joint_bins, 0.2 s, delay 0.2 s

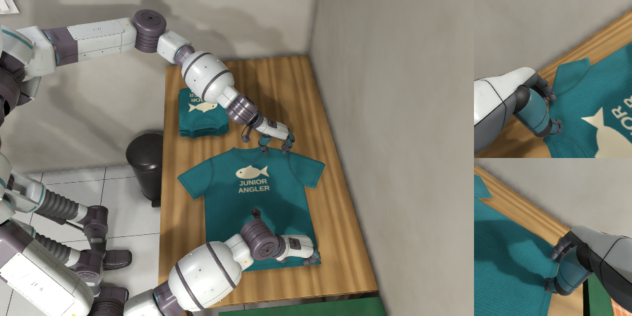R joints 63 34 -38 84 30 -65 30, 867 -271 27, 1 0 -100, 100 -1 1, 48, tips 22 23 153, 30 92 154, 6 93 154. L joints 96 38 -93 85 40 -54 66, 868 154 32, 3 0 -100, -100 -1 -3, 49, tips 22 -23 153, 30 -92 154, 6 -93 154. Torso joints 473. Base. Camera 684 -688 1181, 2 58 -81, 100 -9 -3

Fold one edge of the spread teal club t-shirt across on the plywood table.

128 128 128 128 128 128 128 105 128 128 128 128 128 128 128 128 128 128 128 128 128 128 128 128 105 128 128 128 128 128 128 128 128 128 128 128 128 128
